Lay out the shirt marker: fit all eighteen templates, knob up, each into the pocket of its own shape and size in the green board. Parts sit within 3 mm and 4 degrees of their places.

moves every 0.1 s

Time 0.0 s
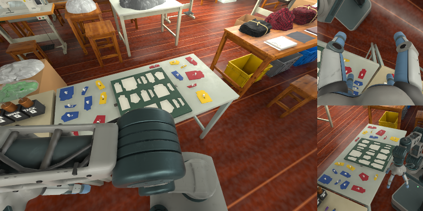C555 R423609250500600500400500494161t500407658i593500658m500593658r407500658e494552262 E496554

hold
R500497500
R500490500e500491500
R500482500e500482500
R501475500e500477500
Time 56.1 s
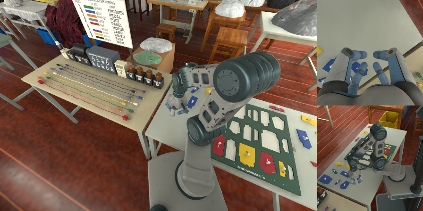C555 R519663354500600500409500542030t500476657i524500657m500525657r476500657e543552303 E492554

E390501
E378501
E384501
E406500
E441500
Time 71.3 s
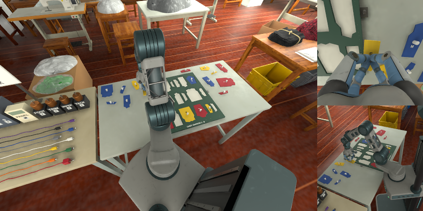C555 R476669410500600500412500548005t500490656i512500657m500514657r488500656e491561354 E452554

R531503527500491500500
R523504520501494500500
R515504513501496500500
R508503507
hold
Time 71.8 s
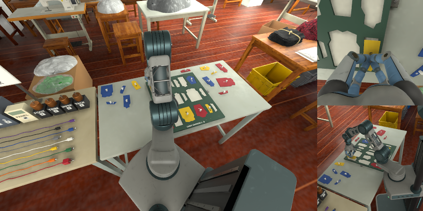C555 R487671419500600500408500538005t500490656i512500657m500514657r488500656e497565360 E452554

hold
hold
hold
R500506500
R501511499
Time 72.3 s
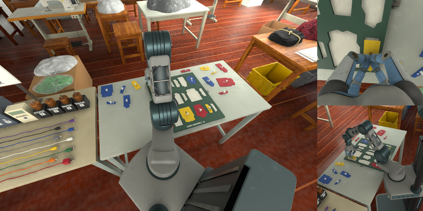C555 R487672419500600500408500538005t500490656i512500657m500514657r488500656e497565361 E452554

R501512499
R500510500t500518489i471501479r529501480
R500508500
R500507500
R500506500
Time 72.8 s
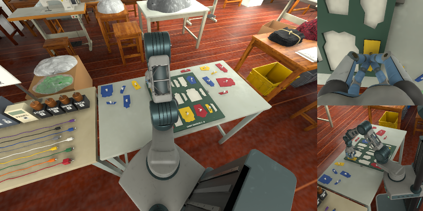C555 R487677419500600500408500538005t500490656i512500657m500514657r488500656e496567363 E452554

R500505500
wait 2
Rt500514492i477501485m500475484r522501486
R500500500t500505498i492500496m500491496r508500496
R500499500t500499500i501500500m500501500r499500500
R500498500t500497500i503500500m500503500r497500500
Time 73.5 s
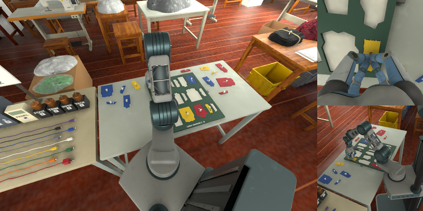C555 R487678419500600500408500538009t500488657i514500657m500516658r486500657e496567363 E452554

R500493500t500495499i505500499m500505499r495500499
R499487500t500488500i511500500m500511500r489500500
R495484497m500508500r491500500
R490485493t500493501i506500501m500505500r494500501
R481487488m500501500
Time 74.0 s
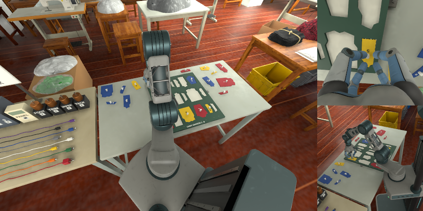C555 R485671417500600501408500538030t500476657i524500657m500525657r476500657e496564360 E452554

R473490483
R464493477
R458496473
R455498471
R455499470
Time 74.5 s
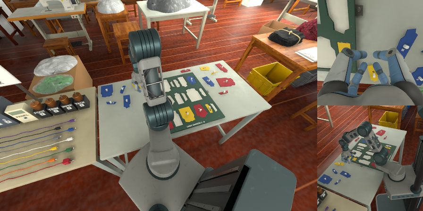C555 R464668404500600501408500538031t500475657i524500658m500525657r475500657e486560351 E452554

R455500471e481496486
R456500471
R461501474
R466502478
R474504484
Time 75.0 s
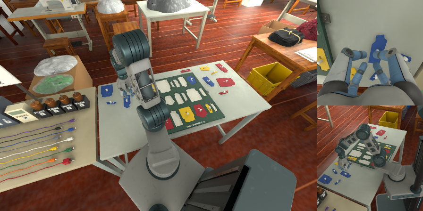C555 R444669391500600501408500538031t500475657i524500658m500525657r475500657e476559345 E452554

R482505488
R489505492
R493504496
R497502499
hold
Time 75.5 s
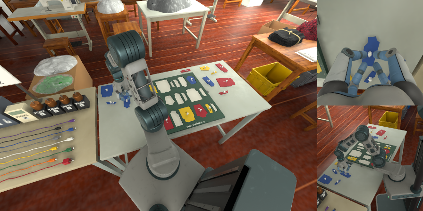C555 R439671388500600500408500538031t500475657i524500658m500525657r475500657e472559344 E452554

hold
R501507500
R501515500t500505500i495500500m500495500r505500500
R500518500
R500516500t500505500i494500500m500495500r505500500
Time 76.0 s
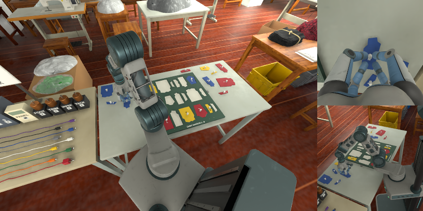C555 R439677388500600500408500538023t500480657i520500658m500521657r479500657e470561346 E452554

R500512500t500505500i494500500m500495500r505500500
R500508500t500505500i494500500m500495500r505500500
R500504500t500505500i494500500m500495500r505500500
R500502500500499500500t500505500i494500500m500495500r505500500
Rt500505500i494500500m500495500r505500500
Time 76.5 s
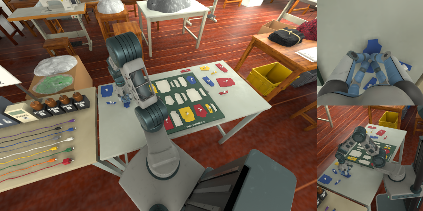C555 R439680388500600500407500538010t500486658i513500658m500515658r485500658e469562348 E452554

Rt500500499i499500499m500497500r500500499
Rt500508495i487500492m500488493r512500493
Rt500516490i475500483m500477485r524500485
Rt500521487i467500477m500469478r532500478
Ri469500478m500470479
hold
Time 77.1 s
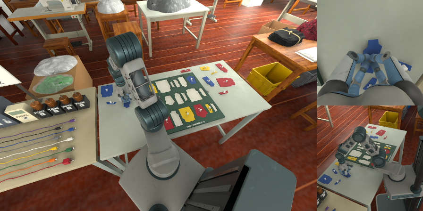C555 R439680388500600500407500538006t500488656i511500657m500513657r487500657e469562348 E452554

R500496500
R500490500
R503484501
R509481504
R519481509
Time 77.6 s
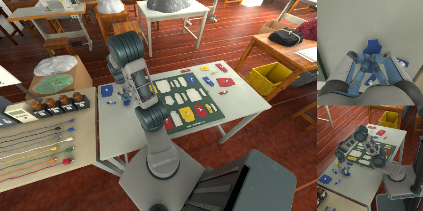C555 R441674389500600500407500538005t500488656i511500657m500513657r487500657e472560346 E452554

R529484513
R540488518500499500500
R550492523500498500500
R556496526
R558499527500499500500
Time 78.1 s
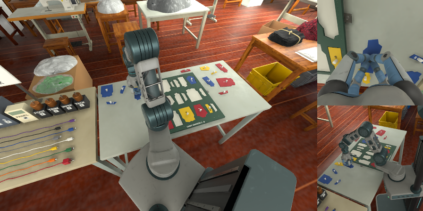C555 R463668399500600500407500536005t500488656i511500657m500513657r487500657e486558347 E452554

R558500527500498499500
R558500526500498499500
R557500526
R558500527500499500500
R558500527500498500500
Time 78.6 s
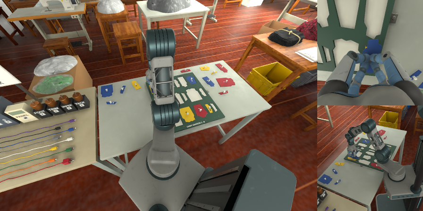C555 R493668413500600500406500533005t500488656i511500657m500513657r487500657e501561355 E452554

R558500527
R557500526501499500500
R557500526501498500500
R558499527
R557499527500498499500
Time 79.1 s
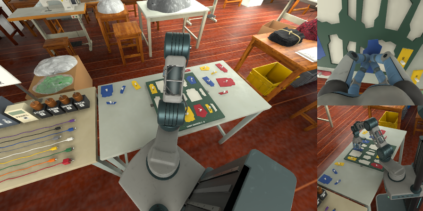C555 R523668427499600500405499530005t500488656i511500657m500513657r487500657e517568364 E452554

R553501525
R547502521t500519489m500470478
R538503517501499500500
R528504513
R519505509
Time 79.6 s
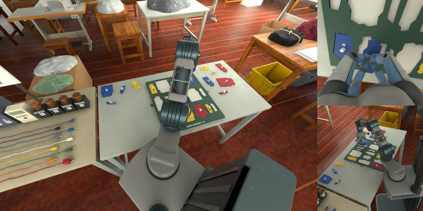C555 R546670437499600499404500528005t500488656i511500657m500512657r487500657e529580372 E452554

R511504505
R505503503
hold
hold
hold
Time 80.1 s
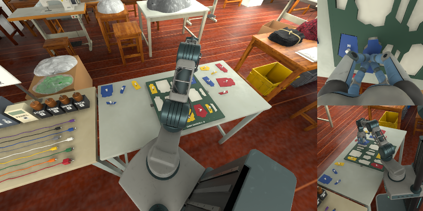C555 R549671438500600500404500528005t500488656i511500657m500512657r487500657e531582373 E452554

hold
hold
R500505499500499500500
R500511498500498500500
R500513499
R500510500
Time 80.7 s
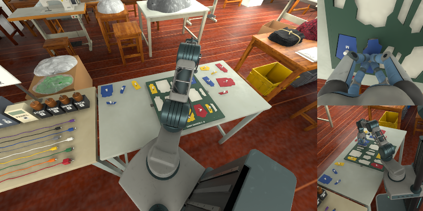C555 R549675438500600500403500526005t500488656i511500657m500512657r487500657e531583373 E452554

R500508500
R500507500
R500506500
R499504500
hold
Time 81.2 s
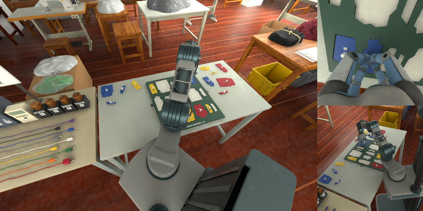C555 R549678438500600500404500526005t500488656i511500657m500512657r487500657e531585374 E452554

R500500500
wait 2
Rt500510495i484500490m499484490r517500490
R500499500t500499500i501500500m500499500r501500500
Rt500498500i502500500m500502500r498500500
R500497500t500496500i504500500m500504500r496500500
R500492500t500490499i511500499m500510499r490500499
R499487500t500490501i512500500m500510500r489500500
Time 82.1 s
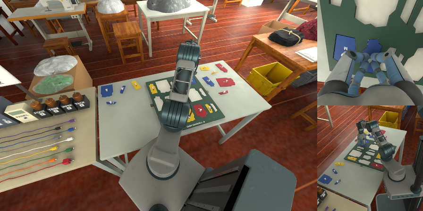C555 R549677438500600500404500526016t500482657i517500657m500518657r482500657e531584374 E452554

R493485499t500493501i508500500m500507500r493500500
R485485499r498500501
R472487498
R460490497
R447493496
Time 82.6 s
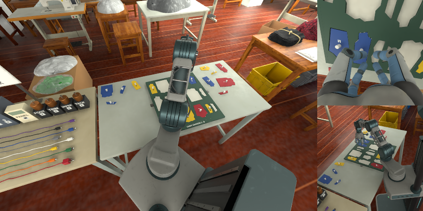C555 R539670437500600500404500526030t500476657i525500657m500524657r475500658e525578372 E452554

R438495496
R433497495
R433499495
R434500495500501500500e468496497
R433500495
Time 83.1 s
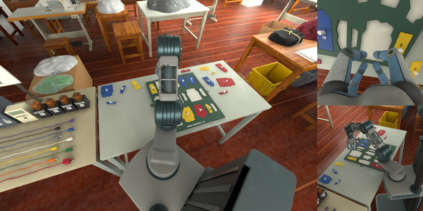C555 R505668435500600500404500527030t500476657i525500657m500524657r475500658e507573370 E452554

R434500495
R433500495
R433500496
R435500496
R441501496
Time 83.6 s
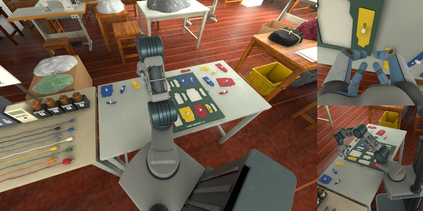C555 R470668433500600500404500527030t500476657i525500657m500524657r475500658e487574369 E452554

R450503496
R463504497
R473504498500501501500
R484504499
R491504500500500500500
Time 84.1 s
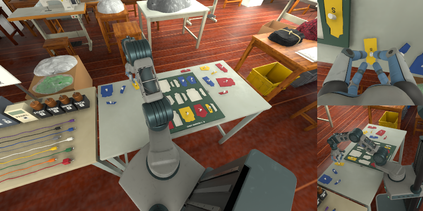C555 R452670432500600500404500528030t500476657i525500657m500524657r476500658e477578370 E452554

hold
R499501500
hold
hold
R500507500
R500515500t500505500i495500500m500496500r506500499
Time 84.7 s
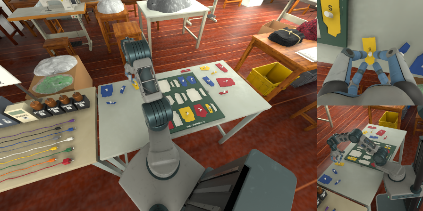C555 R451672432500600500404500528030t500476657i525500657m500524657r476500658e476579370 E452554

R500518500
R500516500t500505500i495500500m500496500r505500500
R500512499t500505500i495500500m500496500r504500500
R500508499t500505500i495500500m500496500r504500500
R500504500t500505500i495500500m500496500r505500500
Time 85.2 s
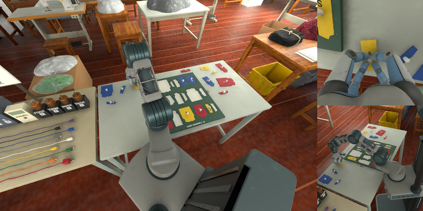C555 R451679432500600500404500528016t500484658i517500657m500519657r483500657e475582372 E452554

Rt500505500i495500500m500496500r505500500
Rt500505500i495500500m500496500r505500500
Ri497500500m500496500r501500500
Rt500504498i494500497m500495498r506500497
Rt500512492i481500489m500483490r518500489
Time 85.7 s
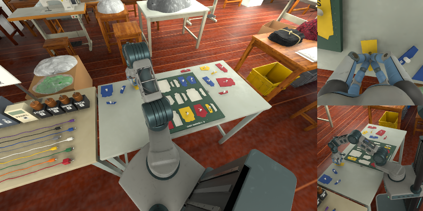C555 R451680432500600500404500528008t500488658i513500658m500515658r486500658e475582372 E452554

Rt500519487i471500480m500472481r529500480
Rt500521486i469500478m500470479r531500478
hold
R500497500r530500479
R500491500t500519488
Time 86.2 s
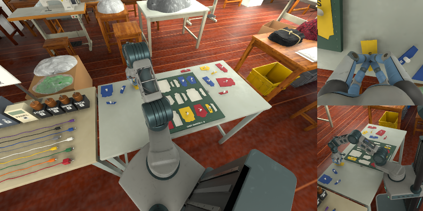C555 R451679432500600500404500528005t500490656i512500657m500514657r488500657e475582372 E452554

R503484499
R508480496500501500500
R518481492500502500500
R529484487500503500500
R540488483500504500500
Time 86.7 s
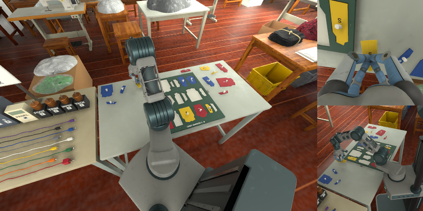C555 R460670428500600501405500531005t500490656i512500657m500514657r488500657e480574367 E452554

R550492478499505500500
R556495476499505500500
R558498475499505500500
R557499475499505500500
R557500474499506500500
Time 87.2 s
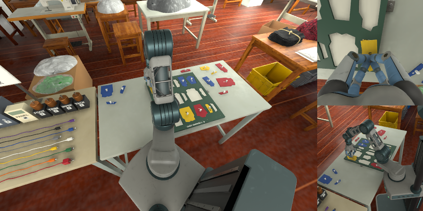C555 R489668415499600500408499539005t500490656i512500657m500514657r488500657e497563357 E452554

R557500475500506499500
R557500475500505499500e533490481
R557499475499505500500
R558499474499505500500
R554501476499505500500
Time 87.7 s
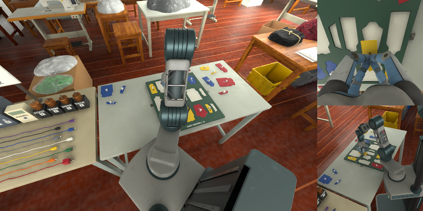C555 R519668401500600501412499548005t500490656i512500657m500514657r488500657e514557347 E452554

R546502479499505499500
R537503484500504499500
R528504488500503500500
R519504492
R511504495
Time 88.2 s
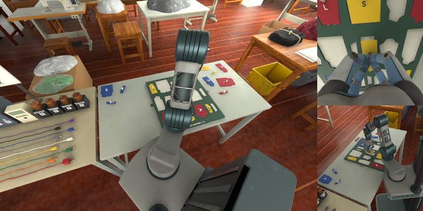C555 R534670395499600500415499553005t500490656i512500657m500514657r488500657e523556342 E452554

R505503498m500470478
R502501499500501499500
hold
hold
R500505500500499500500
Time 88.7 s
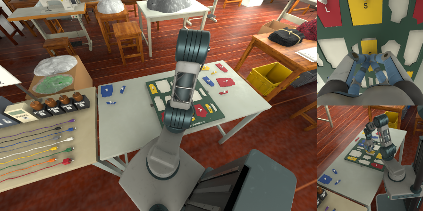C555 R535671394500600500415500553005t500489656i512500657m500514657r488500657e524557342 E452554

R500511500
R500513500
R500511500
R500508499
R500507499
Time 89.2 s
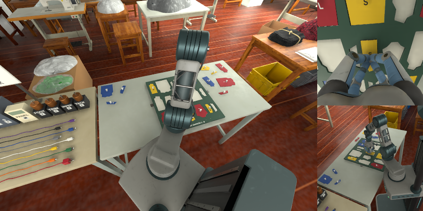C555 R535677394500600500415500553005t500489656i512500657m500514657r488500657e525558346 E452554

R500505500
R500504500
Rt500518489i469500478
R500501500
hold
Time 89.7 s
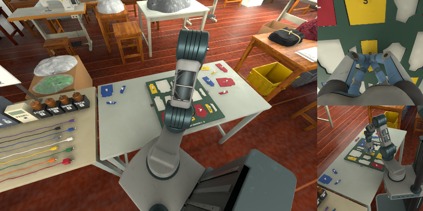C555 R536678394500600500415500553005t500489656i512500657m500514656r488500657e525559347 E452554

hold
R500500500t500514492i476500485m500477485r523500486
R500499500t500505498i491500496m500492496r508500496
Rt500499500i501500500m500501500r499500500
R500498500t500497500i503500500m500503500r497500500
R500493500t500495499i505500499m500504499r495500499
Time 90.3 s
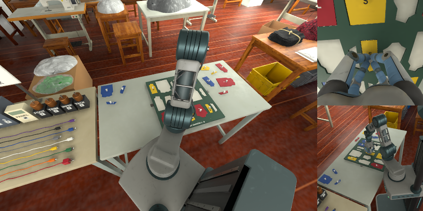C555 R536678394500600500415500553010t500487657i514500658m500516657r486500657e525559347 E452554

R499487500t500488500i511500500m500511500r489500500
R494484501500503500500m500509500r491500500
R486485502500507500500i506500500m500505501
R475487503500512500500i502500500
R464490505500518500500
